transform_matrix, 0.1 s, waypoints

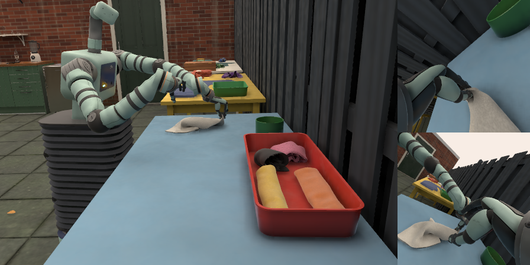R 519 -247 199, 0 60 -80, 34 75 56, 55, tips 13 5 104, 18 73 106, 3 73 106. L 695 -23 48, 12 7 -99, -87 -47 -14, 0, tips 13 -30 105, 18 -43 106, 3 -42 105. Base. Camera 771 -1546 425, -12 95 -29, 99 12 -4
right matrix: -0.939 0.344 0.000 0.519 0.276 0.750 0.601 -0.247 0.207 0.564 -0.799 0.199; gripper: 0.055; thumb: 0.013 0.005 0.104; index: 0.018 0.073 0.106; middle: 0.003 0.073 0.106
left matrix: 0.472 -0.873 0.124 0.695 -0.882 -0.466 0.074 -0.023 -0.007 -0.145 -0.989 0.048; gripper: 0.000; thumb: 0.013 -0.030 0.105; index: 0.018 -0.043 0.106; middle: 0.003 -0.042 0.105
base: 0.000 0.000 0.000

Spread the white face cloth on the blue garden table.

right matrix: -0.916 0.399 0.040 0.526 0.357 0.767 0.534 -0.235 0.182 0.504 -0.845 0.184
left matrix: 0.426 -0.895 0.132 0.694 -0.905 -0.421 0.064 -0.012 -0.002 -0.147 -0.989 0.059; thumb: 0.015 -0.052 0.095; index: 0.016 -0.027 0.098; middle: 0.004 -0.035 0.101
